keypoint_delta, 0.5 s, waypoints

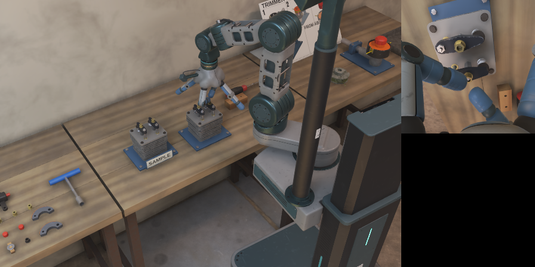R 11 1055 1374, 0 100 0, 39 0 92, 11, tips 0 -15 127, 123 0 139, 0 15 128, -124 0 139. Base. Camera 2018, -1 66 75, 100 2 0

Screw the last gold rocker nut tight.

R487493492534501500466501498t500499500i500500500m500500500r499500499 B500500500
